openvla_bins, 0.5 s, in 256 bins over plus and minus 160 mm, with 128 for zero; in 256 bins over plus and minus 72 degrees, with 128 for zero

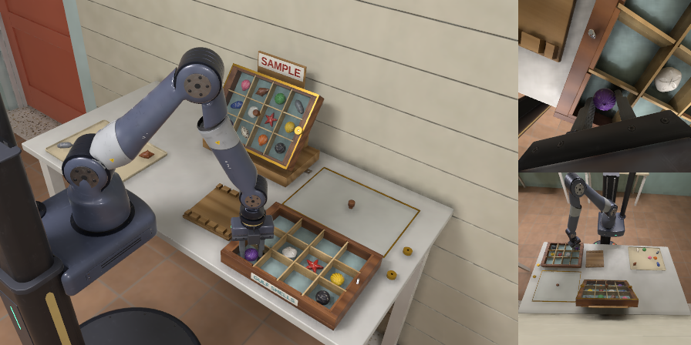R -22 225 1359, -3 79 61, 99 -5 12, 39. Base. Camera 1840, 3 -79 -61

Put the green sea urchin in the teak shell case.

128 128 128 128 128 128 125 128 128 128
